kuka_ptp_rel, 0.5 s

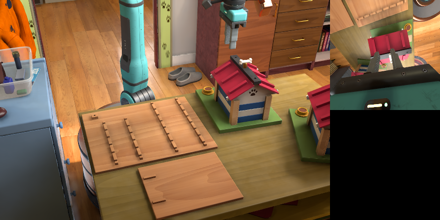R joints -13 -5 88 0 97 -63, 582 117 302, 0 0 -100, -97 25 0, 31. Camera 1525 -630 839, -73 39 -56, 47 88 -1

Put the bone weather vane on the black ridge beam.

END
